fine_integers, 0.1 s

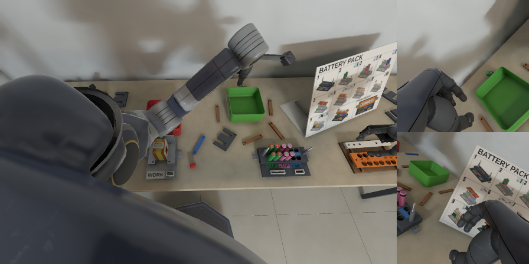R 614 -304 992, -8 33 -94, 55 80 23, 40, tips 15 19 125, 24 74 126, 6 74 125, -10 40 66, -21 39 60. L 555 169 1090, 4 2 -100, -93 -38 -4, 11, tips 15 -28 124, 15 -65 126, 7 -43 74, -10 -41 66, -21 -39 60. Base. Head 34 60. Camera 90 36 1527, 41 27 -87, 55 -83 0
61427,-30354,99219,-8276,-28175,-4393,3971,1515,1947,12455,2370,7442,12565,591,7393,12534,-962,3989,6641,-2140,3908,6010,55478,16925,108955,-25753,17334,-368,1080,1514,-2840,12408,1544,-6543,12583,657,-4299,7400,-992,-4058,6619,-2104,-3935,5971,0,0,0,5858,10556

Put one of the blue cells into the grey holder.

61437,-30366,99199,-8274,-28183,-4392,3950,1526,1924,12457,2377,7382,12568,590,7411,12539,-963,3992,6652,-2060,3892,5968,55721,22099,110103,-26193,16651,-334,1075,1496,-2896,12408,1538,-6519,12577,653,-4306,7418,-994,-4058,6617,-2162,-3935,5903,10,-23,-3,5870,10551
